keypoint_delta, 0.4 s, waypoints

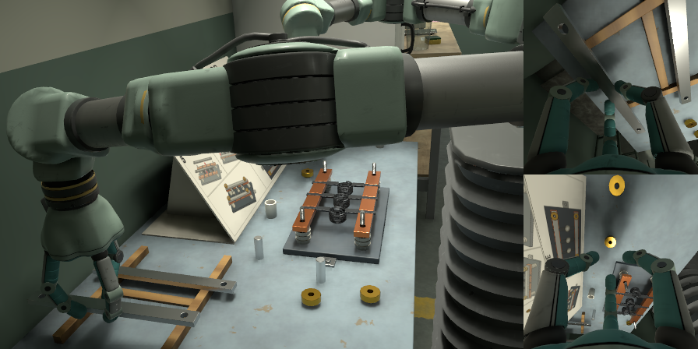R 75 324 993, 0 100 0, 81 0 -59, 40, tips 0 -28 147, 25 14 147, -24 14 147. L -239 373 490, 0 100 0, 28 0 96, 29, tips 0 15 147, 21 -16 147, -22 -15 146. Base. Camera 1289, -3 39 92, 100 8 0

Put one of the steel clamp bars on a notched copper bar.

R501499500t500501500i500500500m500500500 L562450535489501487516501513t500479488i496514496m504513496 B500500500
